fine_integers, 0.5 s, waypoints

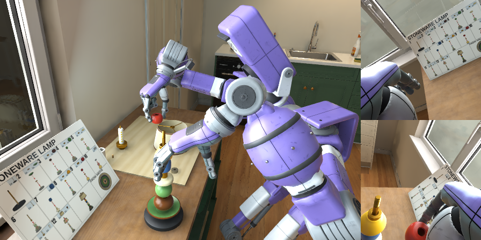R 476 -89 353, -5 16 -98, 96 27 -1, 21, tips 15 22 124, 15 72 125, 6 45 63, -10 43 56. L 493 229 362, 0 0 -100, -91 42 0, 96, tips 15 12 123, 21 -106 124, 4 -106 125, -13 -107 122. Base. Camera 675 669 722, -31 -84 -44, -94 34 3
47603,-8852,35308,-18057,-23896,-1486,2141,1502,2188,12426,1476,7162,12534,643,4496,6285,-1001,4269,5582,49288,22942,36198,-16921,26459,-1,9600,1506,1202,12308,2107,-10567,12423,399,-10621,12530,-1252,-10690,12154,0,0,0

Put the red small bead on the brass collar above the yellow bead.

49295,-2589,37966,-15903,-25333,-1431,594,1634,3336,12149,1615,6005,12317,645,4498,6277,-999,4272,5575,49245,22956,36201,-17105,26340,27,9600,1506,1202,12308,2107,-10567,12423,399,-10621,12530,-1252,-10690,12154,-58,30,-4
